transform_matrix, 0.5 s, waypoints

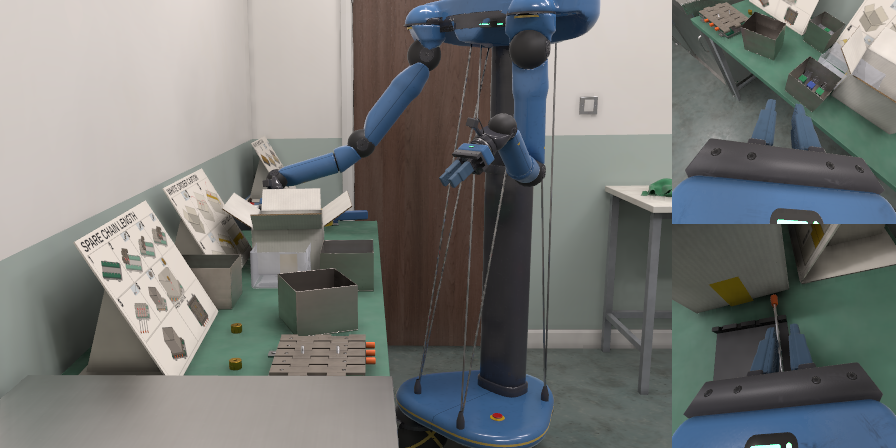R 604 -388 45, 50 58 -65, 76 -65 0, 19. L 484 287 265, 82 -8 -57, -10 -99 0, 25. Base. Camera 1823 1532 512, -60 -78 -19, -79 61 -1
right matrix: 0.419 0.758 0.500 0.604 0.492 -0.652 0.577 -0.388 0.763 0.005 -0.646 0.045; gripper: 0.019
left matrix: 0.567 -0.104 0.817 0.484 -0.060 -0.995 -0.085 0.287 0.821 -0.001 -0.570 0.265; gripper: 0.025
base: 0.000 0.000 0.000

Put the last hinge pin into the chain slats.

right matrix: 0.417 0.763 0.495 0.594 0.490 -0.647 0.584 -0.379 0.765 -0.001 -0.644 0.029
left matrix: 0.567 -0.104 0.817 0.484 -0.060 -0.995 -0.085 0.287 0.821 -0.001 -0.570 0.264
